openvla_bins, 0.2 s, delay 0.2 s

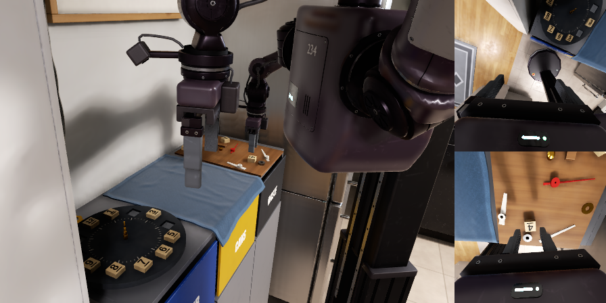R 95 -18 1256, -5 91 40, 29 -37 88, 40. L -35 11 494, -5 91 40, 15 -39 91, 110. Base. Camera 553, 5 -91 -40

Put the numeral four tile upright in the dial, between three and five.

128 128 129 128 128 128 93 128 128 128 128 128 128 255 128 128 128
